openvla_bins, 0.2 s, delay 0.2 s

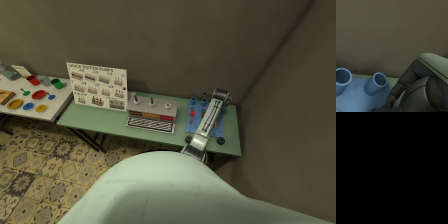R 338 -33 947, 0 56 83, 71 -58 40, 0, tips 19 43 149, 22 68 150, 8 52 80, -13 49 72. Base. Head -8 56. Camera 845, 0 -56 -83

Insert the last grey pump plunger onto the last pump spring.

128 117 112 128 128 128 0 128 128 128 128 128 128 128 129 127 128 129 127 128 128 128 128 128
